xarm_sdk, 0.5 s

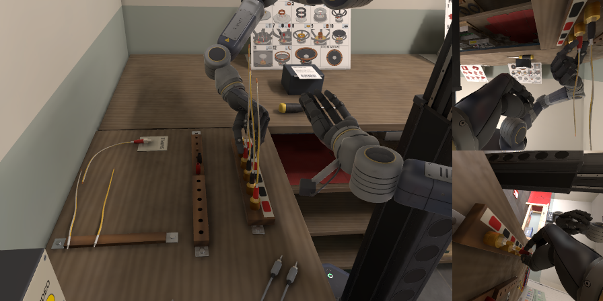R 309 -89 64, 30 73 -62, -92 38 0, 0, tips 15 36 124, 16 58 125, 7 45 63, -10 41 57, -22 41 51. L 199 -59 196, 34 -82 46, 48 57 66, 0, tips 15 -41 123, 22 -51 126, 4 -50 125, -12 -51 122, -27 -53 109. Base. Camera 466 542 493, -14 -82 -56, -99 15 3
right.set_servo_cartesian([309.1, -88.8, 64.0, -179.6, 51.8, -112.2])
right.set_gripper_position(4)
right.move_thumb(14.5, 35.7, 123.8)
right.move_index(15.9, 57.6, 125.3)
right.move_middle(6.9, 44.7, 63.4)
right.move_ring(-10.0, 41.1, 56.6)
right.move_little(-21.7, 41.2, 51.2)
left.set_servo_cartesian([198.9, -59.4, 196.3, 55.1, 35.9, 0.0])
left.set_gripper_position(0)
left.move_thumb(14.6, -41.3, 123.5)
left.move_index(21.5, -50.9, 125.7)
left.move_middle(4.5, -49.7, 124.6)
left.move_ring(-12.3, -51.1, 121.7)
left.move_little(-27.4, -52.9, 109.4)
base.move(0.0, 0.0, 0.0)

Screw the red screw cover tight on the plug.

right.set_servo_cartesian([307.1, -88.0, 63.7, -179.5, 52.3, -151.4])
right.set_gripper_position(1)
right.move_thumb(17.0, 43.5, 121.7)
right.move_index(16.9, 50.2, 122.9)
right.move_middle(6.9, 45.1, 62.9)
right.move_ring(-10.2, 43.2, 55.4)
right.move_little(-21.5, 41.5, 51.0)
left.set_servo_cartesian([198.6, -59.0, 196.4, 55.1, 36.0, 0.0])
left.move_thumb(14.7, -43.6, 122.9)
left.move_index(20.7, -47.7, 124.7)
left.move_middle(4.5, -49.2, 124.4)
left.move_ring(-12.3, -51.3, 121.7)
left.move_little(-27.1, -53.0, 109.3)
base.move(0.1, 0.0, 0.0)
